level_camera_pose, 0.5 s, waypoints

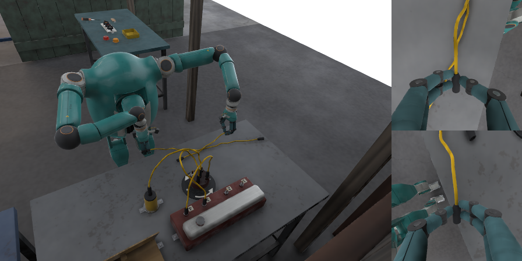R -198 930 856, 11 99 -2, 24 -4 -97, 9, tips 0 -14 144, 12 11 146, -12 13 146. L 234 929 1025, -4 99 -11, -60 6 80, 8, tips 0 12 143, 12 -13 145, -12 -14 145. Base. Camera 1006, 4 67 74, 100 -6 0
R450732464511599498524496403009t500500500i500500500m500500500 L559732506496599489440506580008t500500500i500500500m500500500 B500500500

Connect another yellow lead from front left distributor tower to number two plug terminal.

R455722462544590506523495403000t500518492i500486494m500485494 L554723491471590466433506574000t500486493i500513495m500513495
